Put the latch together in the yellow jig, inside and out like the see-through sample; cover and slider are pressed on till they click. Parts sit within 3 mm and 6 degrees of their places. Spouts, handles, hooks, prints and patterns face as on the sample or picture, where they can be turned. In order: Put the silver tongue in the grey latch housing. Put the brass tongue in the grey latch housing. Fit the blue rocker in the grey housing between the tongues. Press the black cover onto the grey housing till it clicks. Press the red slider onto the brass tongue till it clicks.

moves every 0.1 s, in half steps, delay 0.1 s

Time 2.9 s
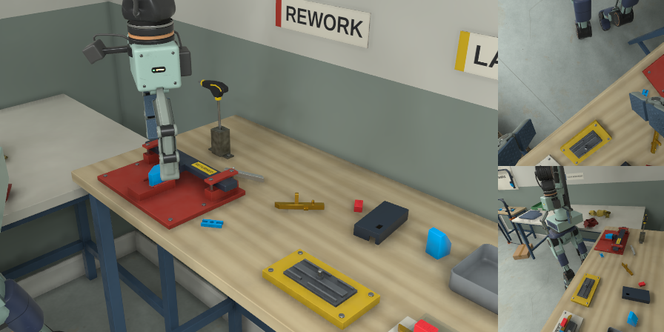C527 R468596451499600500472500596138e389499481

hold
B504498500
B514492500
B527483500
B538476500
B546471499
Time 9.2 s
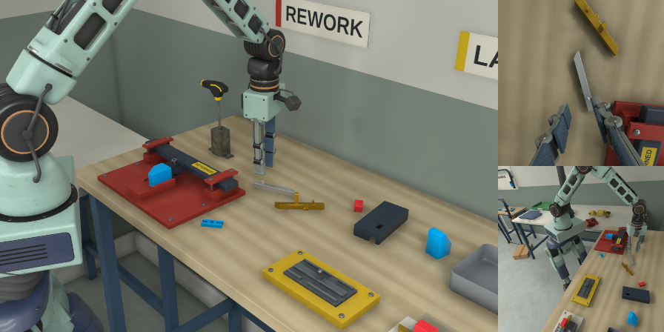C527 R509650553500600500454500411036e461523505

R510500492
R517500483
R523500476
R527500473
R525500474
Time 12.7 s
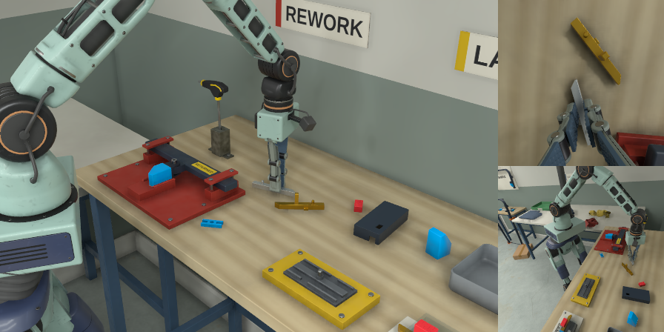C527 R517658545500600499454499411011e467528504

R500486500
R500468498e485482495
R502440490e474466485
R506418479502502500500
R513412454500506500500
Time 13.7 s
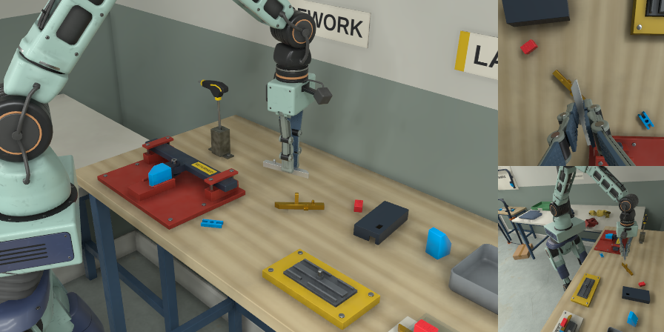C527 R523634521500600500446500416011e458514489

R532500384498512500500
R531498386500512500500
R532498382500514500500e509502463
R532498384498514500500
R529500385498514500500
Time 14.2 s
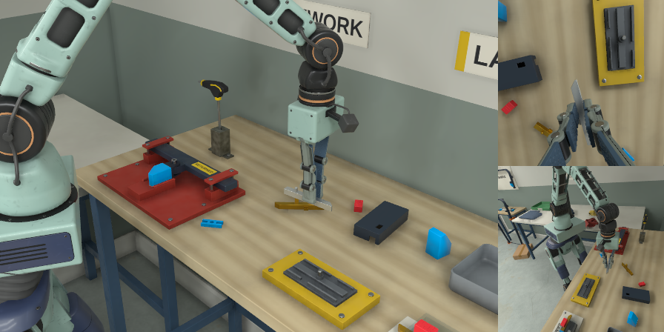C527 R532634489500600500436500423011e460513477

R529500385498512500500
R529500389498512500500
R527504397498512500500
R521520417500510500500
R515536440500506500500
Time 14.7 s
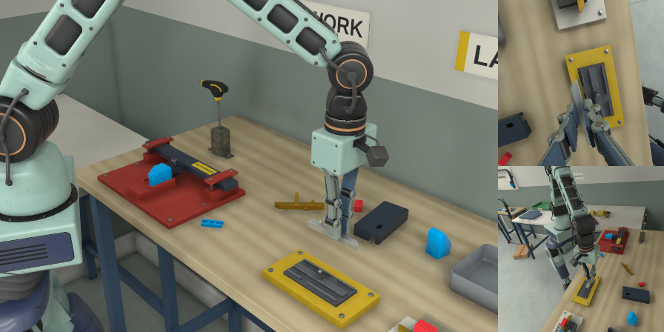C527 R539635459499600500427499431011e465517466

R510546465
R505548485498502498500
R503538496
R500520500
R500506500
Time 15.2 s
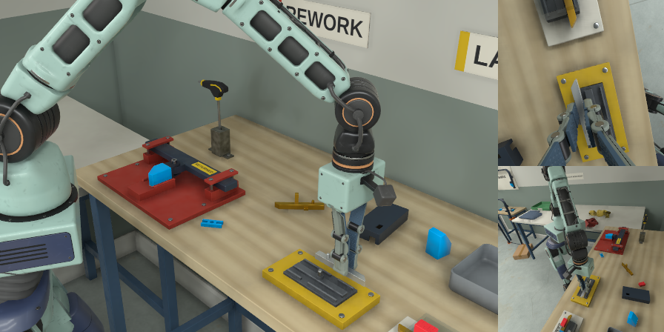C527 R541646453500600499426499433011e471523461

hold
hold
hold
R496504501500500502500
R494508501
R494514499
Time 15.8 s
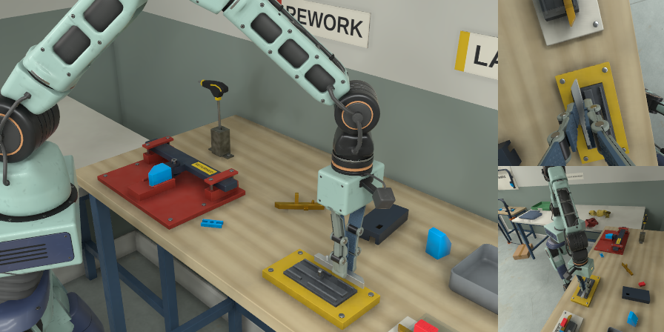C527 R540647453499600499426499433011e471523461

R498518500
R500520500
R500518500
R500514500
R500510500
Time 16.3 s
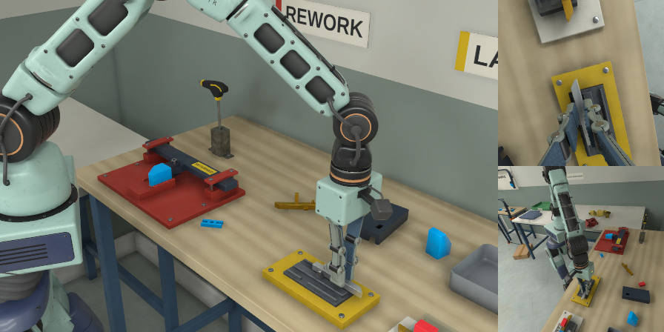C527 R540652453499600499426499433011e473525461

R500506500
hold
hold
R500500500500500500510
R500500500500500500509
hold
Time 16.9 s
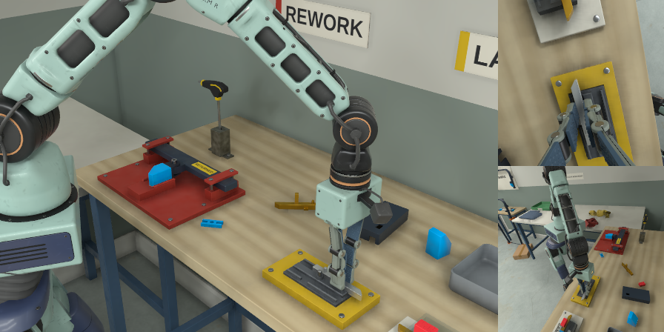C527 R540653453499600499426499433012e474526461

hold
hold
hold
R498488500
R498470500
R499446504500502500500e478476510
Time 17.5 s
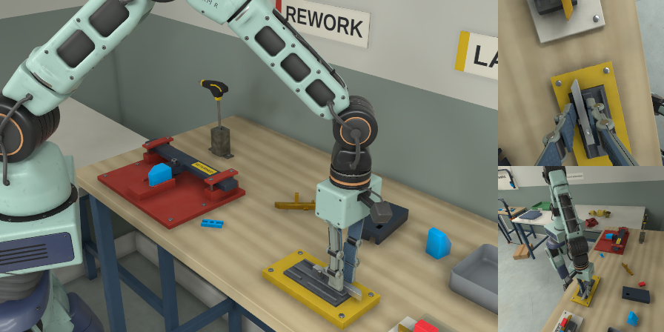C527 R540652453499600499426499433020e473525461

R499432508500508500503e473472515
R496436522502520500500e472472519
R493452537502532500505
R490474553500546502500
R488490565500558502503
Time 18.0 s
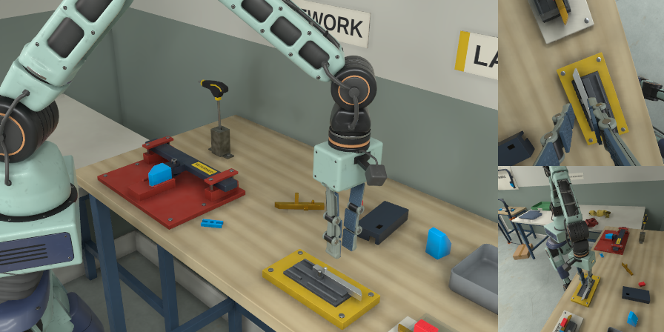C527 R539638457500600500417500444026e467518465

R485500572500566500500
R486500575502568500504
R486500577502568500500
R487500573500568500503
R484500576500568500500
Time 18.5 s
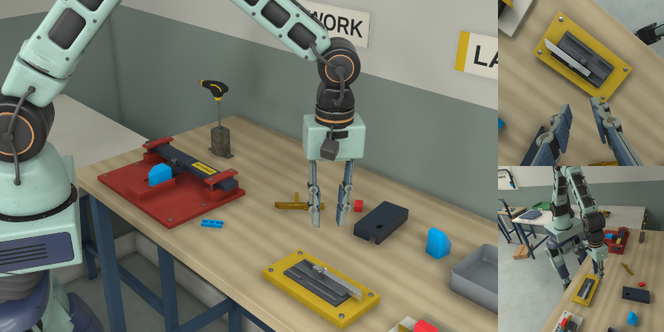C527 R535636476499600500400499500033e463516477

R484500574502568500500
R486500575502568500500
R486500575500568500500e486504554
R486500577500570502500e484506556
R486500577502570500500e484508552
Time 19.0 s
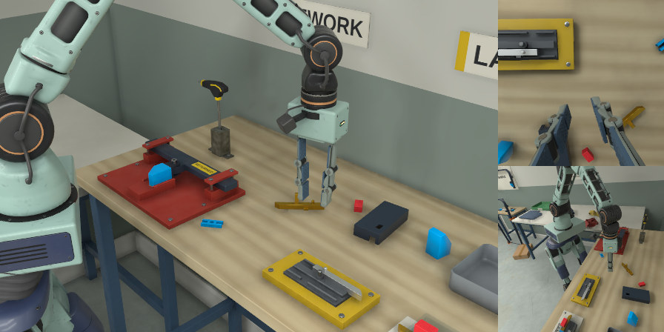C527 R532636496500600500420500560036e459516491

R484502574502568500500
R485500572500566500500
R487500571500566502500
R487504569502564502500
R488516557500552500500
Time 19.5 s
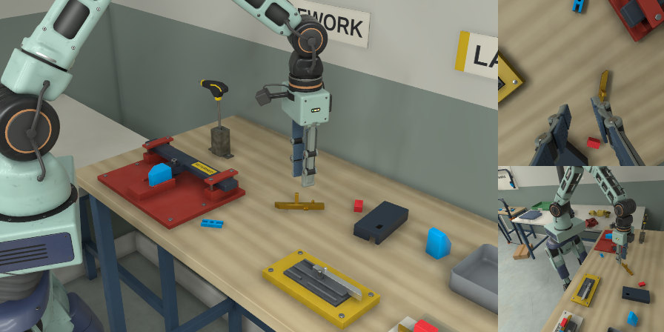C527 R528636517500600500473500596036e455518504

R490530545500540500500
R495540526500524500500
R500544512502512500500
R499534506
R500518502500502500500
